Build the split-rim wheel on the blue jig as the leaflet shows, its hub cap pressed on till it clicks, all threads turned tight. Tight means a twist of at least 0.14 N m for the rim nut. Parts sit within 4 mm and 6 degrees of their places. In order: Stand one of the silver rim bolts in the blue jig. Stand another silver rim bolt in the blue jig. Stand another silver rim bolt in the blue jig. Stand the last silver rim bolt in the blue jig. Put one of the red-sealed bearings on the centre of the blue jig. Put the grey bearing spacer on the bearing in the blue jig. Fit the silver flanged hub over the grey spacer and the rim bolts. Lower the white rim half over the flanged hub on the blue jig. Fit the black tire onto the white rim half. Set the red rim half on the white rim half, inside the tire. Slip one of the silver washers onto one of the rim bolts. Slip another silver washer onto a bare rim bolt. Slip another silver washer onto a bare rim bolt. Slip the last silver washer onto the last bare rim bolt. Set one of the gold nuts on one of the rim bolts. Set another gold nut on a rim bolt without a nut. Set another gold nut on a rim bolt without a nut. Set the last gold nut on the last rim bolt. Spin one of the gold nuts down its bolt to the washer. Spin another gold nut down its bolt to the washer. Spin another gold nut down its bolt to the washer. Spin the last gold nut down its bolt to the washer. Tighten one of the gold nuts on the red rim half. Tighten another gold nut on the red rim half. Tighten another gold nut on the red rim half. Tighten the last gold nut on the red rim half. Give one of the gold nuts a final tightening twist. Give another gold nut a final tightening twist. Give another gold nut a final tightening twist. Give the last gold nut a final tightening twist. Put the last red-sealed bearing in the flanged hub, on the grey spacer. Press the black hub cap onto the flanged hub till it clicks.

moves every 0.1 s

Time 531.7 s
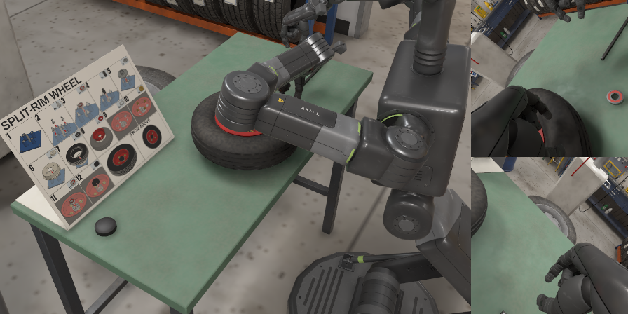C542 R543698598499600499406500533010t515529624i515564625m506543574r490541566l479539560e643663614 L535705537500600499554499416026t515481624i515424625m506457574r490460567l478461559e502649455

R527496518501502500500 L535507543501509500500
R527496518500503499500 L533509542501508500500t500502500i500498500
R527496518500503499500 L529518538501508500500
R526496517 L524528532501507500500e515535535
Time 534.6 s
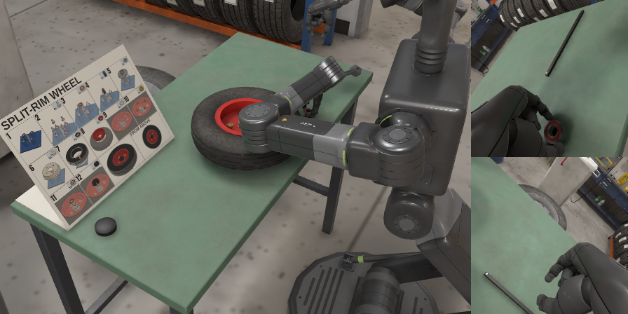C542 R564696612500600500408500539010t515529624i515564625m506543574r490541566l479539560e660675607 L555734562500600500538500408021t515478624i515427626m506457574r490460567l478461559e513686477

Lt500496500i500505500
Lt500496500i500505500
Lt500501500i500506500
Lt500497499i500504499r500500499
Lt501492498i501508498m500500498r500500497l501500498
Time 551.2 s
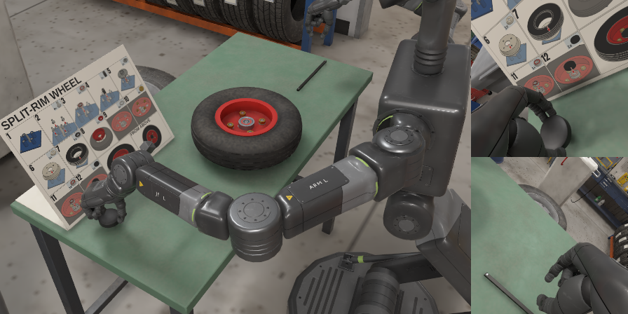C542 R564696612500600500408500539010t515529624i515564625m506543574r490541566l479539560e660676607 L423727449500600500595500469044t515485624i524425625m506426625r490459557l478459552e508674391

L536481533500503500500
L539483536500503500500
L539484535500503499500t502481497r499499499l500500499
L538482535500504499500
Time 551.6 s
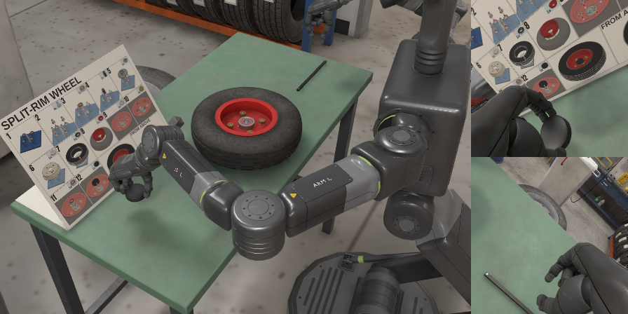C542 R564696612500600500408500539010t515529624i515564625m506543574r490541566l479539560e660676607 L437721461499600500594501465044t515485624i524425625m506426626r490458557l478458551e508671390

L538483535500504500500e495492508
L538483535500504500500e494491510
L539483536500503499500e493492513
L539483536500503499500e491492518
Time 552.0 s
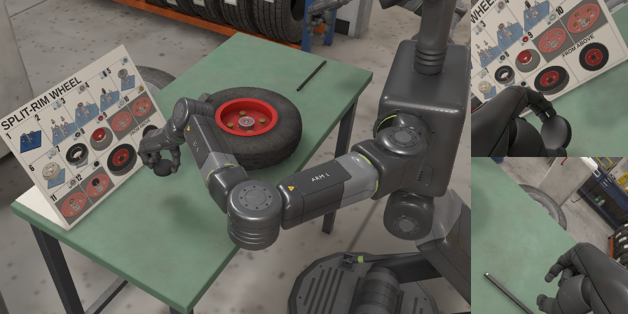C542 R564696612500600500408500539010t515529624i515564625m506543574r490541566l479539560e660676607 L453714476499600500592501460044t516485625i524425625m506426626r490458556l478458551e506668394

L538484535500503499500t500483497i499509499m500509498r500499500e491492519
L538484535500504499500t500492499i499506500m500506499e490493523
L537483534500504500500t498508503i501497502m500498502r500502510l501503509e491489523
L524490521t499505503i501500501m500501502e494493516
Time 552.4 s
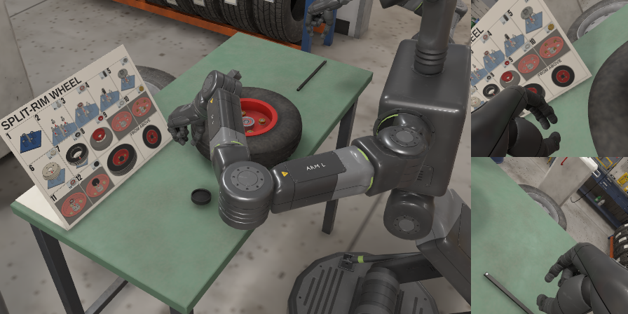C542 R564696612500600500408500539010t515529624i515564625m506543574r490541566l479539560e660676607 L471706493500600500589500455014t516466622i523436625m506438624r490458558l478460553e502664403

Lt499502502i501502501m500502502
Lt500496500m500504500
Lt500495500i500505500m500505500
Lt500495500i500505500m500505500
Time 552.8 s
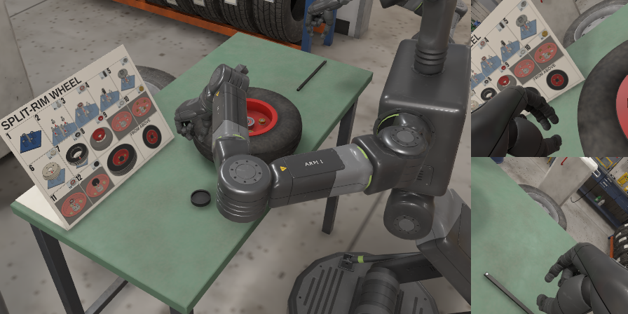C542 R564696612500600500408500539010t515529624i515564625m506543574r490541566l479539560e660676607 L473705495500600500589500455012t515467624i524439625m506440625r490459566l479461560e502663404

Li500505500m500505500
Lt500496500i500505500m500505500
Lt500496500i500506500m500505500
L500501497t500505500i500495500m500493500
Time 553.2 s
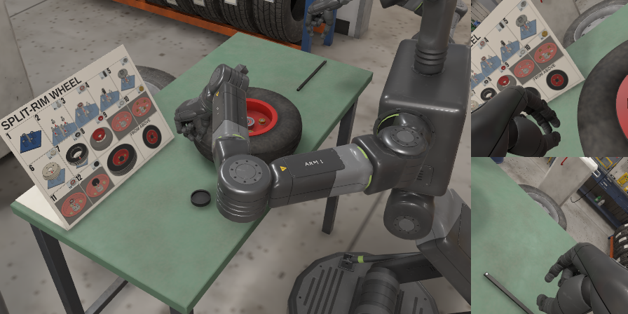C542 R564696612500600500408500539010t515529624i515564625m506543574r490541566l479539560e660676607 L473705495500600500589500455002t516463624i524444626m506446625r490459566l479461560e502663404

L501504492t499508500i500492500m500490500
L501506488t499503500i500496500m500496500
L502507486500501500500t500504500i500495500m500495500
L502508486t500503500
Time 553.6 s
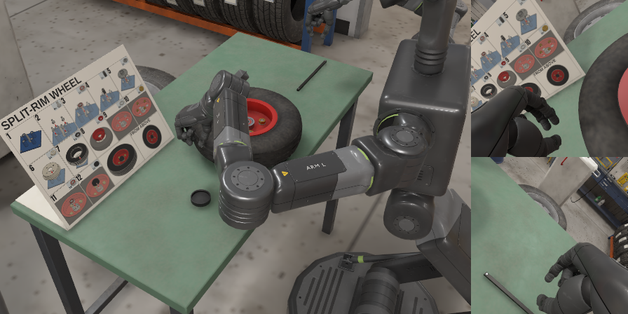C542 R564696612500600500408500539010t515529624i515564625m506543574r490541566l479539560e660676607 L473708491500600500589500454013t515467624i524439626m506439625r490459566l479461560e503665401

L501508486t500507500i500493500m500492500
L501508486500501500500t500502500i500498500m500498500
L502508486t500506500i500494500m500494500
L502508486t500503500i500497500m500498500
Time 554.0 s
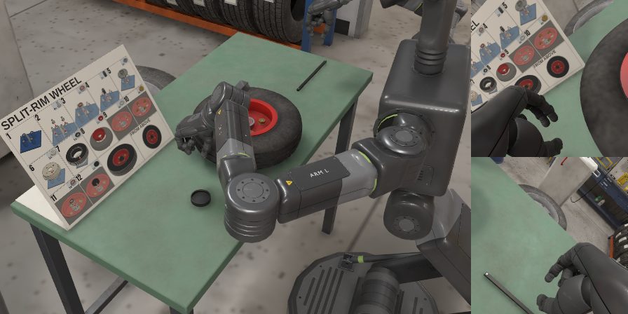C542 R564696612500600500408500539010t515529624i515564625m506543574r490541566l479539560e660676607 L474711486500600499588500453023t515472624i524434626m506434625r490459566l479461560e506667395

L502507487501501500500t500507500i500493500m500494500
L501507487t500503500i500498500m500498500
L501508487t500506500i500494500m500494500
L501508487500501500500t500503500i500498500m500497500
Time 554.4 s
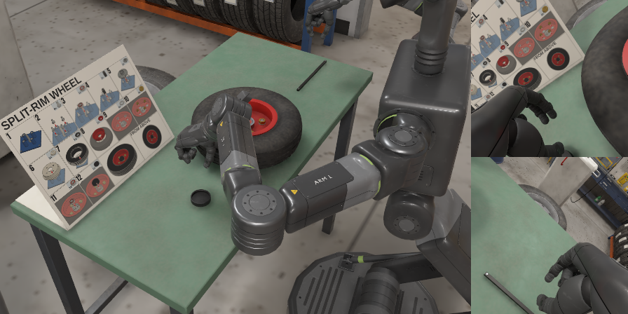C542 R564696612500600500408500539010t515529624i515564625m506543574r490541566l479539560e660676607 L475715481500600500588500452036t515479624i524427626m506428625r490459566l479461560e509668390

L501508486t500506500i500494500m500494500
L502508486t500503500i500498500m500498500
L502508487t500506500i500494500m500494500
L501508487500501499500t501503500i500498500m500498500
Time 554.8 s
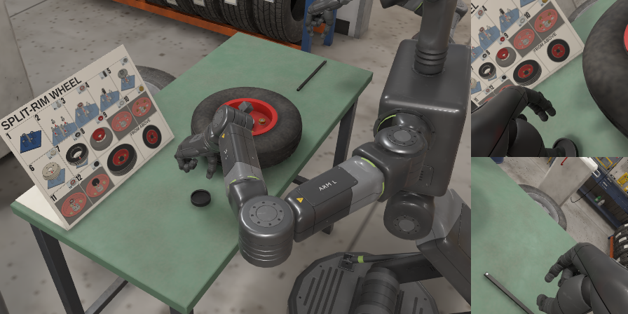C542 R564696612500600500408500539010t515529624i515564625m506543574r490541566l479539560e660676607 L475718475499600500588501452047t514484624i524422626m506422625r490459566l479461560e512670385

L501508486t501506500i500494500m500494500
L501508487500501500500t500503500i500498500m500498500
L502508487t500506500i500494500m500494500
L501506489
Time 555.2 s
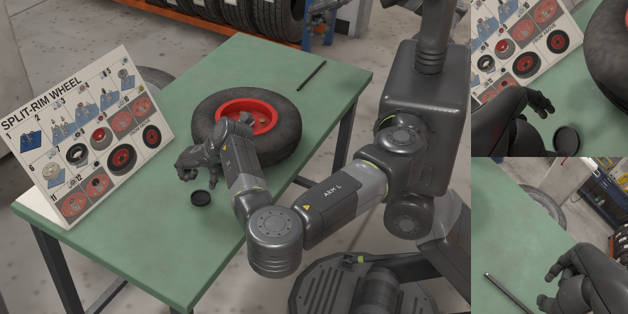C542 R564696612500600500408500539010t515529624i515564625m506543574r490541566l479539560e660676607 L476722470500600500587500450057t515490624i524417626m506417626r490459566l479461560e516671380

L500503493
hold
L500500500
hold
L500500500
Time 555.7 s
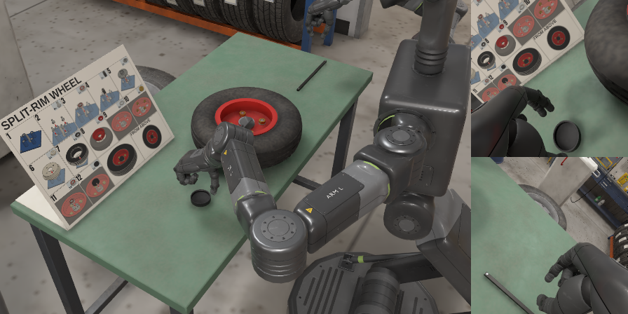C542 R564696612500600500408500539010t515529624i515564625m506543574r490541566l479539560e660676607 L476723468500600500587500451063t515492624i524414626m507414625r490459566l479461560e517671379

L500507500
L500517500500501500500
L500522500e499504502
L500522500
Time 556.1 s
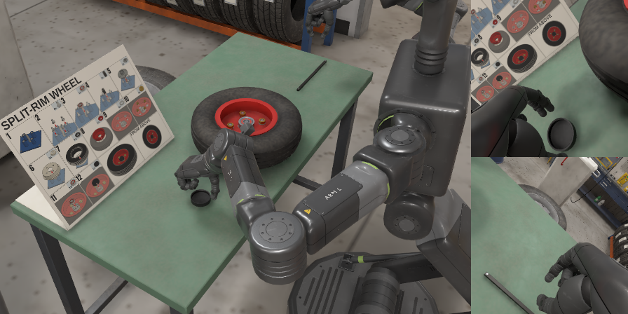C542 R564696612500600500408500539010t515529624i515564625m506543574r490541566l479539560e660676607 L476729468500600500586500450064t515493624i524414626m507414625r490459566l479461560e516673379

L499516500
L500511500
L500505499
hold
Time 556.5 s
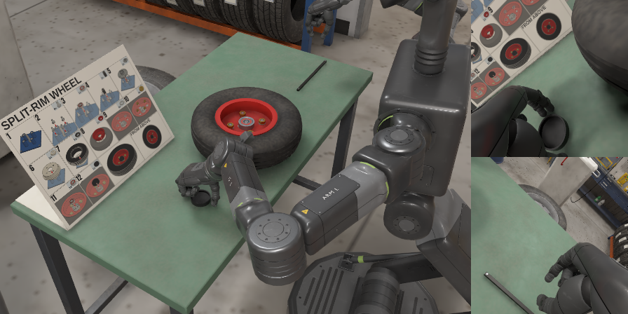C542 R564696612500600500408500539010t515529624i515564625m506543574r490541566l479539560e660676607 L476734469500600500586500450064t515493624i524414626m507414625r490459566l479461560e516674380

hold
Lt500498500m500502500
Lt500494500i500504500m500505500
Lm500505500
Lt500495500m500505500
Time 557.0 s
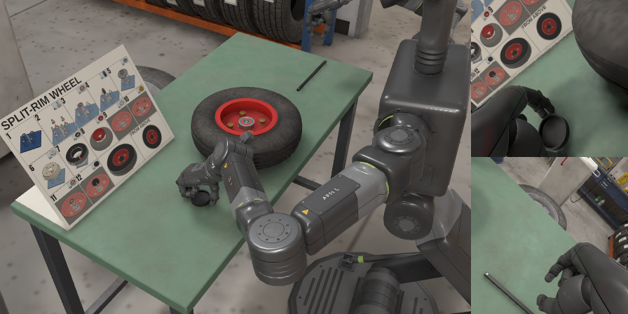C542 R564696612500600500408500539010t515529624i515564625m506543574r490541566l479539560e660676607 L476734468500600500586500450055t515488624i524417626m506418626r490459566l479461560e516674379

Lt500496500i500505500m500505500
Lt500496500m500505500
Lt500496500i500505500m500505500
Lt500501500i500506500m500501500
